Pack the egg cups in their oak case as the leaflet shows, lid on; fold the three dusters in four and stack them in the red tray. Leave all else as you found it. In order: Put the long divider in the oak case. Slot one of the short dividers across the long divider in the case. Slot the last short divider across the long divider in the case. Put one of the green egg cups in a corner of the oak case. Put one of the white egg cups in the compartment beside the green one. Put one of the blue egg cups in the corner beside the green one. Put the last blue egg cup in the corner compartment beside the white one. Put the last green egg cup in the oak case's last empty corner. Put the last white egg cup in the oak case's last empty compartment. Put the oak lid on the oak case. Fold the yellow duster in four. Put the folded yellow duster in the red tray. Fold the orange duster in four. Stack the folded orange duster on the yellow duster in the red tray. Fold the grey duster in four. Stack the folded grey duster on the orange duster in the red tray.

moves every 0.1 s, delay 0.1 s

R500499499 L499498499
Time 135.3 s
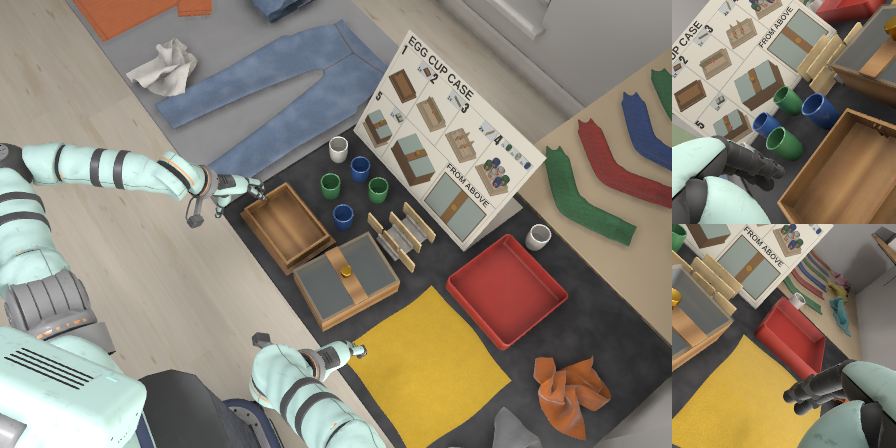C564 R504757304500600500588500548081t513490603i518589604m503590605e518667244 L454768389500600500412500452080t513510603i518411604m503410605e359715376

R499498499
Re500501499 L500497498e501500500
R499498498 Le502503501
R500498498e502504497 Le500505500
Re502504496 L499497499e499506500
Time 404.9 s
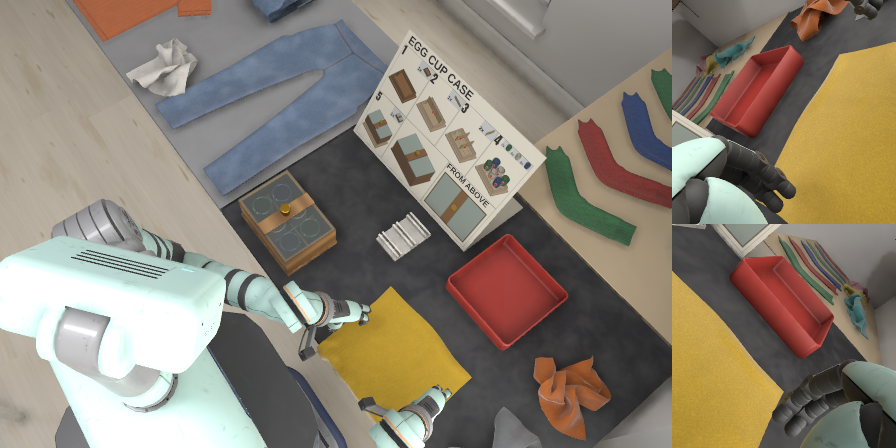C564 R549789290503600502578496563042t513512604i518567605m504566605e540735201 L512788331502600501406502466043t512488604i518433605m503433605e421760350

L504499503500484499500e506504478
L504500502500484500500e508503480
L503499502501487500500
L501499501501491500500
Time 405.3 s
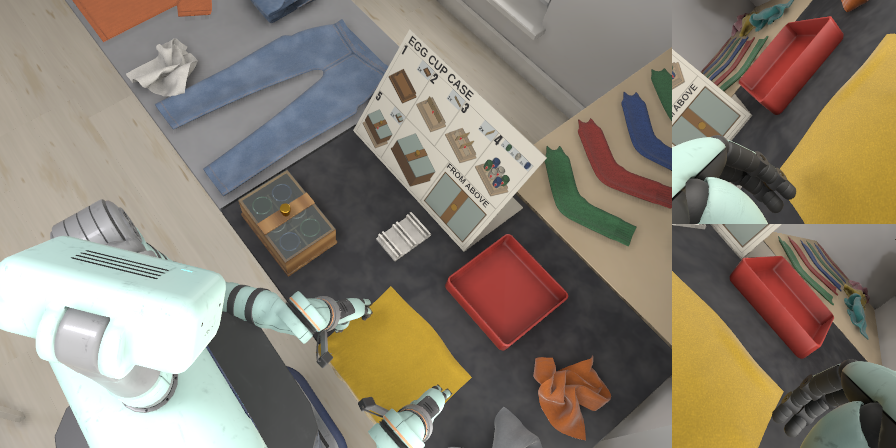C564 R549789290503600502578496563042t513512604i518567605m504566605e540735201 L514789332502600501417503444042t512488604i518433605m503433605e424762340

R499498500
L499498500500499499500
L499498501
hold
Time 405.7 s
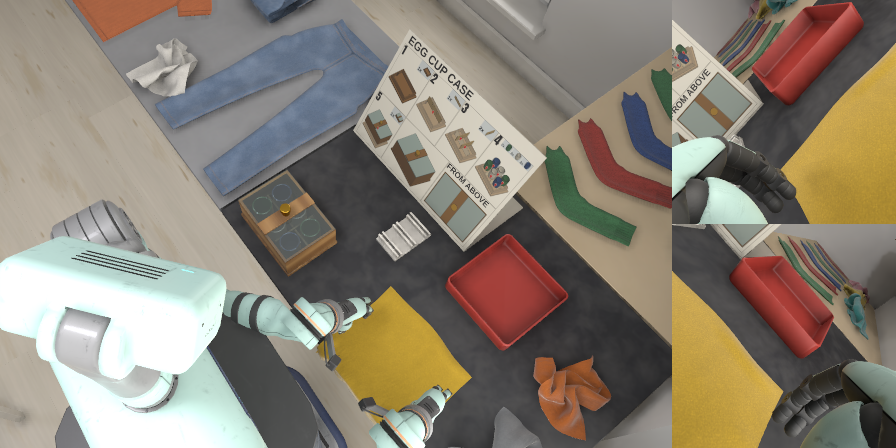C564 R549788290503600502578496563042t513512604i518567605m504566605e540735201 L514788332502600502422503437042t512488604i518434605m503433605e425762337

L499499500
hold
R499501500 L499501500
R499506500 L499506500
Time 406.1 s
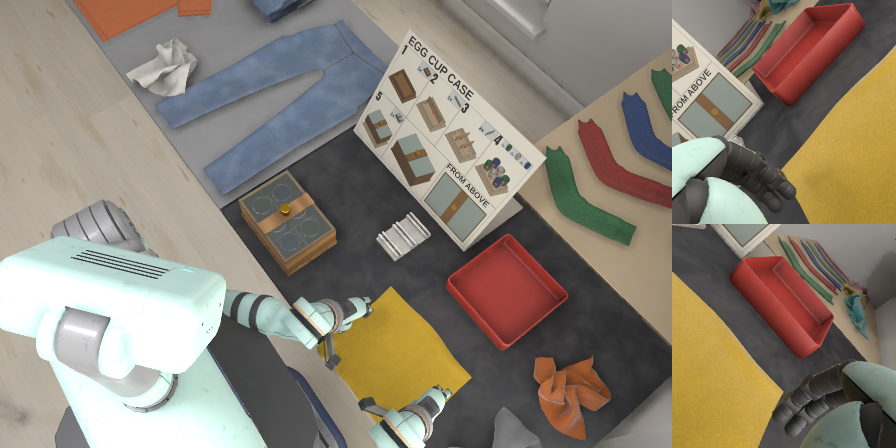C564 R549789290503600502578496563042t513512604i518567605m504567605e540735201 L514789332503600502422503438042t512488604i518434605m503433605e425762337

R499511500500501500500 L499511501
R498515500 L500515501
R498518500 L500518500
R499519500 L499519500
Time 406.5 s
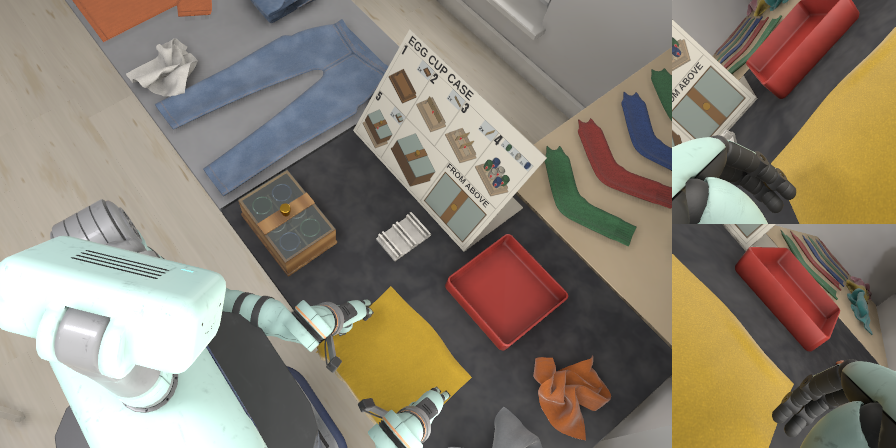C564 R549795290503600502578496562042t513512604i518567605m504567605e538737202 L515795333503600502422503437042t512488604i518434605m503433605e424762339

R499516500 L499516501
R499511500 L499511500
R499505500 L499506500
hold
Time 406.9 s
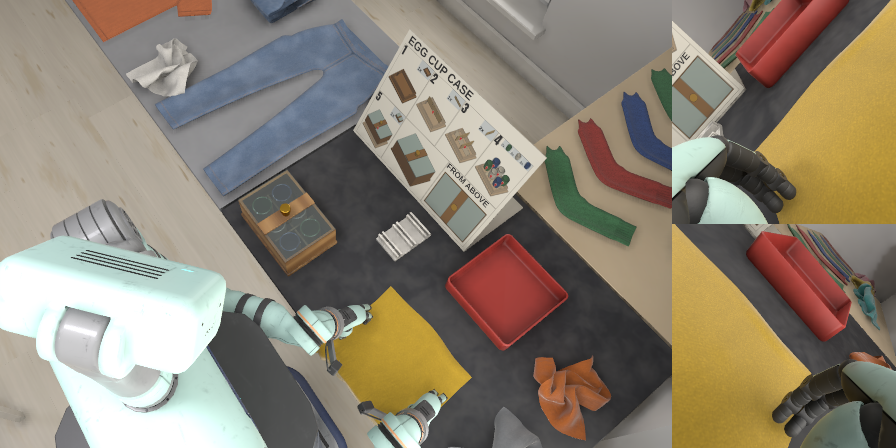C564 R549802290503600502578496562042t513512604i518567605m504567605e536739203 L515802333503600502422503437042t512488604i518434605m503433605e424762340

R498499500
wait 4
L499498500
R499498500
hold
hold
L499499500
R499500500 L499500500
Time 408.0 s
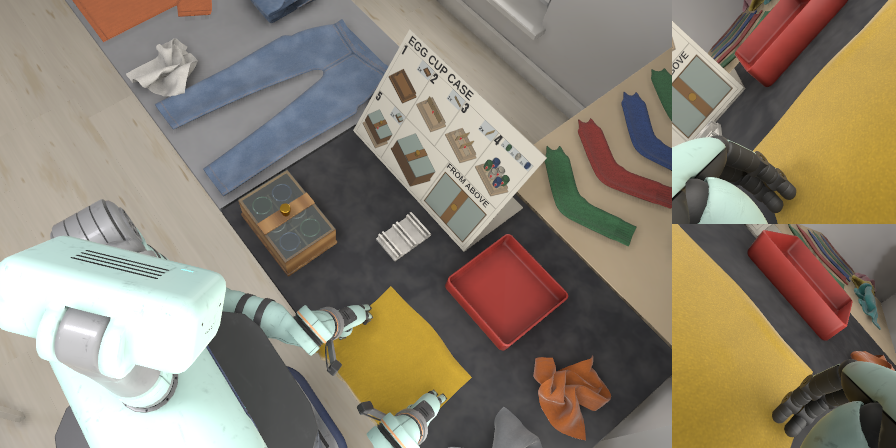C564 R549802290503600502578496562042t513512604i518567605m504567605e536740203 L515802333503600502422503438042t512488604i518434605m503433605e424762340

R499501500 L499500500
R499501500 L499500500
R499501500 L499500500
R499502500 L499500500
